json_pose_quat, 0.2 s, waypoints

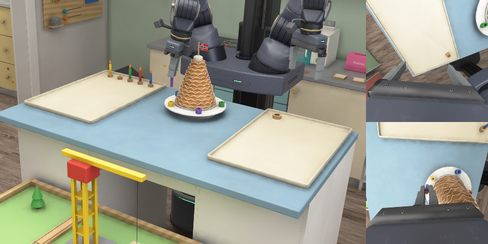R 561 -12 161, 2 -18 -98, -99 -14 0, 9. L 433 397 218, 0 0 -100, -50 -87 0, 110. Base. Camera 2039 865 704, -80 -45 -39, -50 86 5
{"right": {"position": [0.561, -0.012, 0.161], "rotation": [0.061, 0.751, -0.654, 0.068], "gripper": 0.009}, "left": {"position": [0.433, 0.397, 0.218], "rotation": [0.001, -0.966, 0.259, -0.002], "gripper": 0.110}, "base": [0.000, 0.000, 0.000]}

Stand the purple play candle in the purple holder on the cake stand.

{"right": {"position": [0.564, 0.040, 0.148], "rotation": [0.060, 0.724, -0.684, 0.065], "gripper": 0.006}, "left": {"position": [0.433, 0.401, 0.218], "rotation": [0.000, -0.966, 0.259, -0.001]}}
